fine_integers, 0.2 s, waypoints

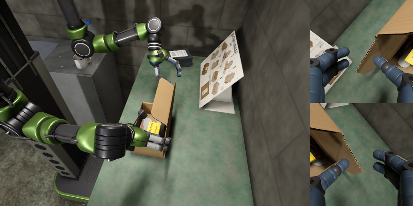R 540 -170 242, 70 37 -62, 69 -57 45, 40, tips 0 -29 146, 12 28 147, -12 28 147. L 544 162 242, 69 -39 -61, -70 -57 -42, 40, tips 0 29 146, 12 -28 146, -12 -28 147. Base. Camera 577 -500 804, -12 65 -75, 99 17 0
53970,-17024,24228,23761,14375,13523,3988,0,-2935,14569,1152,2763,14688,-1152,2763,14687,54443,16247,24186,-24039,14439,-13690,3994,0,2913,14563,1152,-2786,14644,-1151,-2798,14651,0,0,0

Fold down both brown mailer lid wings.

54106,-16942,24195,24109,14110,13658,3977,0,-2941,14564,1151,2773,14683,-1151,2810,14680,54358,16285,24189,-24021,14459,-13690,4017,0,2929,14562,1151,-2806,14643,-1152,-2817,14649,1,8,2
